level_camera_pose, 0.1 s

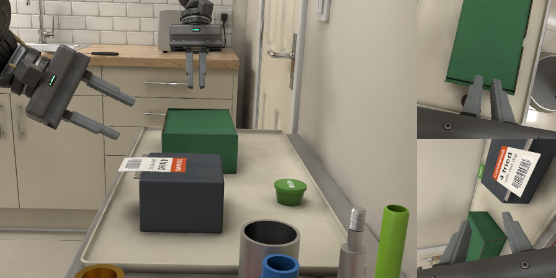R -130 167 703, 88 46 13, -35 80 -48, 46. L -21 160 1010, 4 91 -41, -100 3 -3, 13. Base. Camera 1147, 1 27 96, 100 -3 0
R467542426588546513465580452046 L495540503504591459400503497013 B500500500

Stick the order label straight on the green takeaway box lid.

R466543417586550505453584475047
